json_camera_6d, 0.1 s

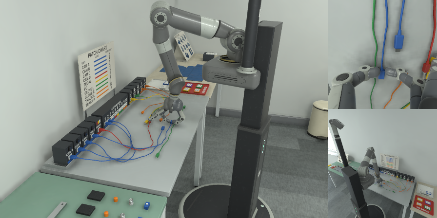R 44 82 1844, -9 85 52, -97 -20 16, 10, tips 0 -17 155, 30 125 157, 0 16 160, -30 122 159. Base. Camera 820, 1 -92 -40
{"arm": {"position": [0.044, 0.082, 1.844], "rotation": [-0.237, 0.485, -0.842, -0.968, -0.197, 0.159], "gripper": 0.010, "thumb": [0.000, -0.017, 0.155], "index": [0.030, 0.125, 0.157], "middle": [0.000, 0.016, 0.160], "ring": [-0.030, 0.122, 0.159]}, "base": [0.000, 0.000, 0.000]}

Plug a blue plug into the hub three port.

{"arm": {"position": [0.034, 0.084, 1.847], "rotation": [-0.235, 0.482, -0.844, -0.968, -0.199, 0.155], "gripper": 0.013, "thumb": [0.000, -0.020, 0.159], "index": [0.030, 0.125, 0.157], "middle": [0.000, 0.017, 0.160], "ring": [-0.030, 0.125, 0.156]}, "base": [0.000, 0.000, 0.000]}
